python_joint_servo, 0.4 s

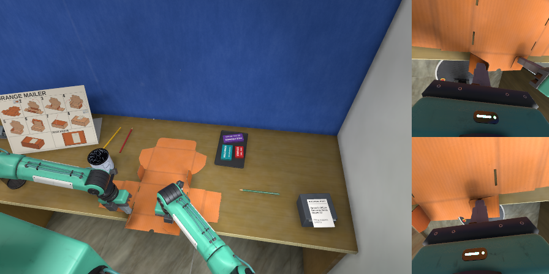R joints 28 25 -61 98 40 -85 47, 463 -70 21, -1 12 -99, 17 -98 -12, 0. L joints 54 41 -95 111 55 -58 85, 432 98 63, 4 -29 -96, 15 -95 29, 0. Torso joints 752. Base. Camera 57 -398 1094, 61 24 -76, 32 -95 -4
right.servo_j([0.487, 0.429, -1.057, 1.703, 0.702, -1.487, 0.826])
right.gripper.move(0.000)
left.servo_j([0.939, 0.714, -1.660, 1.935, 0.955, -1.004, 1.475])
left.gripper.move(0.000)
torso.move(0.752)
base.move(0.000, 0.000, 0.000)

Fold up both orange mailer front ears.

right.servo_j([0.480, 0.427, -1.062, 1.687, 0.697, -1.471, 0.821])
left.servo_j([0.921, 0.552, -1.696, 1.784, 0.914, -1.131, 1.524])
base.move(0.000, 0.000, 0.001)
